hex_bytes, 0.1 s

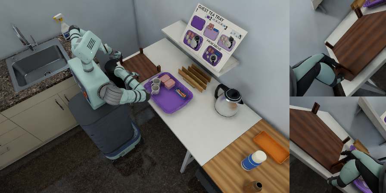R -200 1255 1038, 1 100 0, 89 -1 45, 71, tips 13 10 105, 20 107 94, 0 81 105. L -337 1254 1293, 0 100 0, -83 0 -55, 8, tips 10 -30 103, 18 -54 106, 3 -47 103. Base. Camera 1318, -6 83 56, 100 8 0

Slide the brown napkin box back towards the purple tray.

7F18067FF80580375F20D8008008008008008007FE82C7FF800800800800800800FEA800800800800800800800800800800800800
